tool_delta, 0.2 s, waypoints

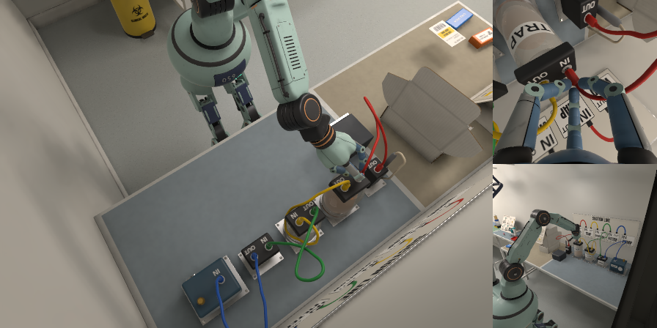R 275 765 319, 68 68 -28, 69 -72 -8, 9, tips 0 -14 145, 14 6 146, -7 3 146. Base. Camera 991, -1 91 41, 100 2 0

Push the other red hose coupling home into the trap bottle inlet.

R502501500506503503521t500492501i506505501m488509500 B500500500
